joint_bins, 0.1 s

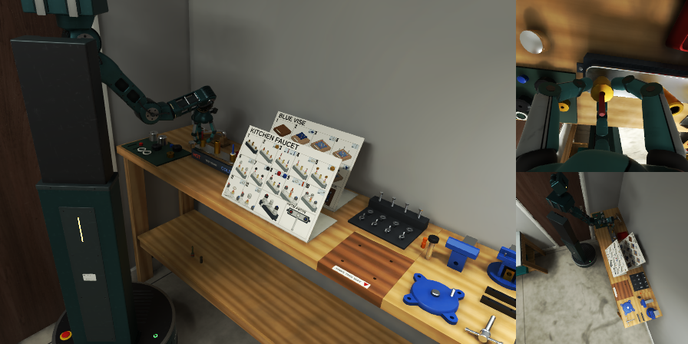R joints 57 31 73 39 -95 107, 400 -367 94, 0 -1 -100, -92 -39 1, 34, tips 0 -25 151, 22 12 151, -23 13 151. Torso joints 833. Base. Camera -1285 -525 791, 89 -6 -45, -4 -100 5

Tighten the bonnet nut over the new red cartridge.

127 139 107 125 111 92 57 128 128 128 128 128 128 128 128 128 128 128 128 128
